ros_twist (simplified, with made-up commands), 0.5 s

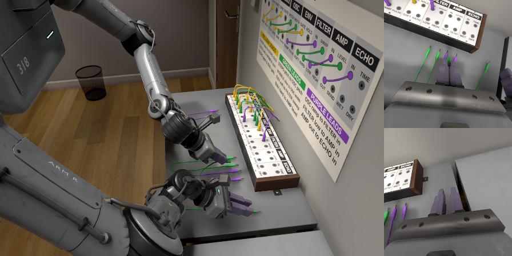R 490 -55 67, 85 -4 -53, -5 -100 0, 16. L 450 121 89, 63 12 -77, 18 -98 0, 5. Base. Camera 336 -499 729, 3 78 -63, 100 -8 -5

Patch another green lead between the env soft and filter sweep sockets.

right_twist: {linear: {x: -0.016, y: 0.050, z: -0.045}, angular: {x: 0.00, y: -0.06, z: -0.12}}
right_gripper: {position: 0.016}
left_twist: {linear: {x: 0.000, y: 0.000, z: 0.000}, angular: {x: 0.00, y: 0.00, z: 0.00}}
left_gripper: {position: 0.000}
cmd_vel: {linear: {x: 0.000, y: 0.000}, angular: {z: 0.000}}
